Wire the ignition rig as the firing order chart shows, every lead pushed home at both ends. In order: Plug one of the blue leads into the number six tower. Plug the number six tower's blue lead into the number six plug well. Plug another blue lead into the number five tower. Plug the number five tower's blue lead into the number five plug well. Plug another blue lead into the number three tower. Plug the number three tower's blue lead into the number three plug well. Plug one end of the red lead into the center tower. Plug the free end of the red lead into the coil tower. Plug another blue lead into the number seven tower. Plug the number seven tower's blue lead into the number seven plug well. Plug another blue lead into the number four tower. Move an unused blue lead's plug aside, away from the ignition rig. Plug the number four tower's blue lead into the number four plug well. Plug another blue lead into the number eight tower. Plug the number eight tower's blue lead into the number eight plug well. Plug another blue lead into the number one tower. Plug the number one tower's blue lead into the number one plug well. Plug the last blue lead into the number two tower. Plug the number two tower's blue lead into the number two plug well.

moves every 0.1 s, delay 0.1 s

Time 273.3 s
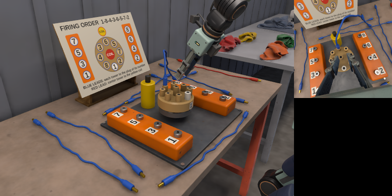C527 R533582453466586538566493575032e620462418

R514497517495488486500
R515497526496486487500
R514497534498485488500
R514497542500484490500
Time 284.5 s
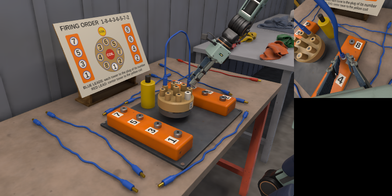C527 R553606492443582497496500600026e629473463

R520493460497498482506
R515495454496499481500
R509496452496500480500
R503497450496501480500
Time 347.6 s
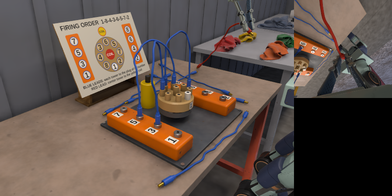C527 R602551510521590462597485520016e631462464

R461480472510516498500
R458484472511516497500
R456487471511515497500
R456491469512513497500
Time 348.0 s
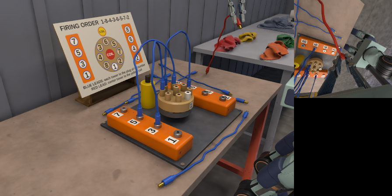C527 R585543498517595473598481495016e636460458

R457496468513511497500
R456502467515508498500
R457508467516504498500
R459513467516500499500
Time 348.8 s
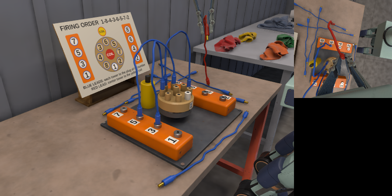C527 R551549470520597513596483478016e623463448

R476528476514488503500
R477528477514487503500
R478529479514486504500
R479530480513486505500
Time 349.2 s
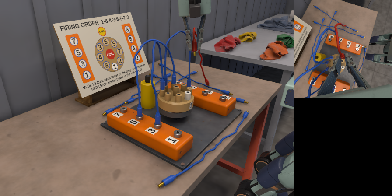C527 R539563458510591540599492494016e613469435

R479532482512486505500
R480535486512487505500
R481536491511488505500
R487529498507492503500
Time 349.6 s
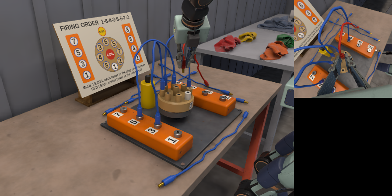C527 R530578451494582557599498513016e607475425

R494521504503496502500
R498510504
R500503501
hold
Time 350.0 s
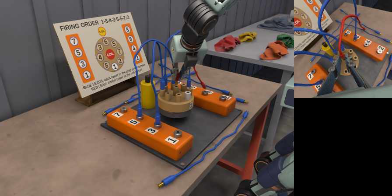C527 R528585451489579560598500519016e605478422

hold
R501501501500499501500
R501503501
R501505500500499501500
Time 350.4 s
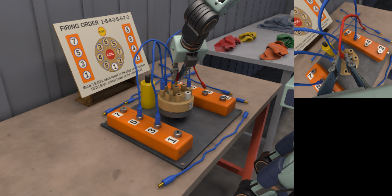C527 R528585451488579560598500519016e605477422

R500507500
R500507501
R500506500
hold
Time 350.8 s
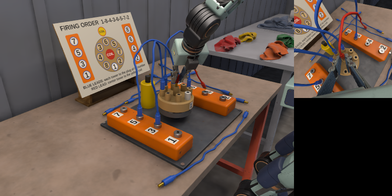C527 R528588451487579560598501520016e604478422

R500503501
hold
hold
R500506500
R501510501499500500500
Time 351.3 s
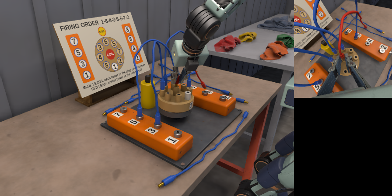C527 R528589451487579560598501520016e604478421

R501513501
R501514501498500499500
R501517501497500499500
R502517501
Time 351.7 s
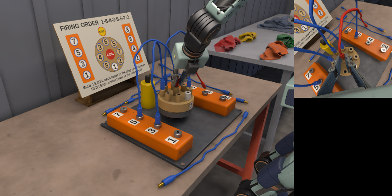C527 R528592451486579559598502520016e603479421

R502517501
R501516501
R501512501
R501506501498500498500
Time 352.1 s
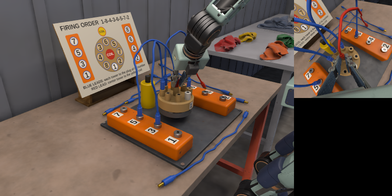C527 R528592451485579559598503520016e603479421

R501501501499500498500
R500497501500500499500
R500496500
hold
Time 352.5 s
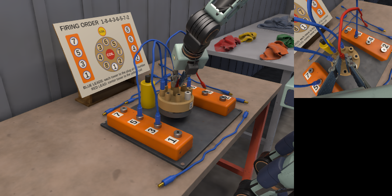C527 R528592451486580559598502520016e604479421

R500496500501500500500
hold
R501496500501500500510
hold
hold
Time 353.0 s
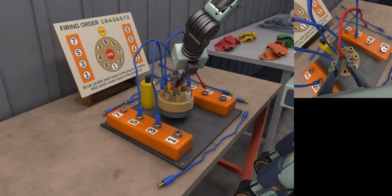C527 R528591452487580559598501520019e604479421

hold
R500500498
R502493492499498500500
R504487484497496499500
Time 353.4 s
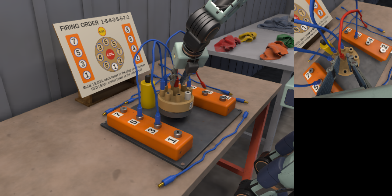C527 R528590451486579559598501521026e605478421

R506487482494492497500
R505490484492488495500
R504494490491486494500
R504498493490485493506
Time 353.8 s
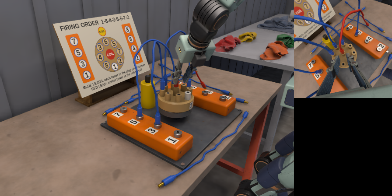C527 R530585444482585549594499534026e611472428

R503500496490485492500
R503501499491485492500
R505502502492485492500
R507502505493485492500
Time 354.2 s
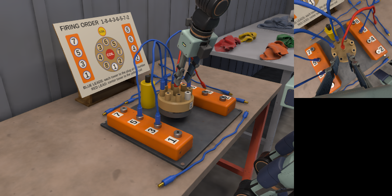C527 R532585443483593533583495556032e613469436

R510501510494484492500
R514500515494484492500
R518499521494484492500
R521499527495483492500
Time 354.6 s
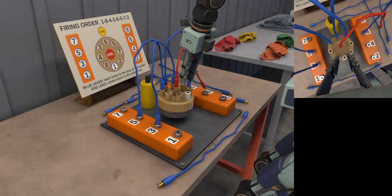C527 R537585448488597521567492574032e617466445

R524498533496483493500
R528497539496483494500
R530496542496484495500
R530496544497485496500
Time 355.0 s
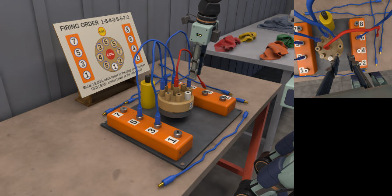C527 R546584461492599514548492587032e623463451

R530497545497485496500
R530498545498485496500
R528501546498484497500
R526503547498482497500
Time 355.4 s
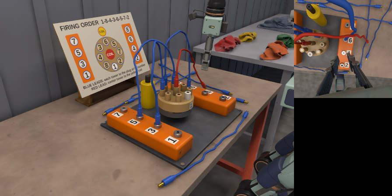C527 R561583483495600507524494597032e632461457

R522506545498481497500
R519510543499481497500
R513513538499481497500
R508516534499481498500
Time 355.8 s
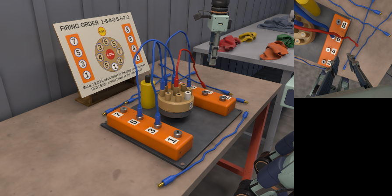C527 R569586503497600503496497600032e628463464

R503520531500481499500
R500522528500481499500
R498525526499481499500
R497528524499482499500
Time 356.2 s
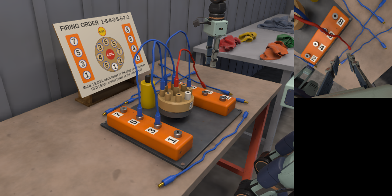C527 R570595516499600501468499595032e620468475

R496533521500483500500e478518524
R496536516500485500500
R498530508500490500500
R499522502501495500500
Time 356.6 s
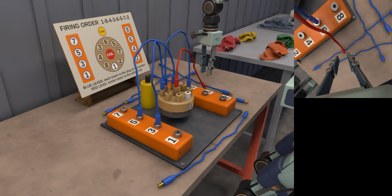C527 R569610524500600499446501584032e611476485

R500511499
hold
hold
hold
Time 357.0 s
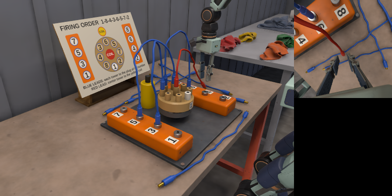C527 R569614524500600500444500583032e610477486

R499506500499500501500
R498512500499500502500
R498515500
R499514500500500501500
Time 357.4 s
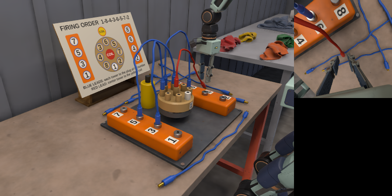C527 R568617524499600499444500583032e609479488

R500513500
R500510500
R500506499
hold
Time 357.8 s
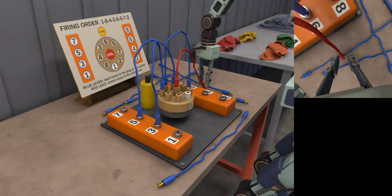C527 R568622524498600499444500583032e607481490

hold
R500499500500500500468
hold
hold
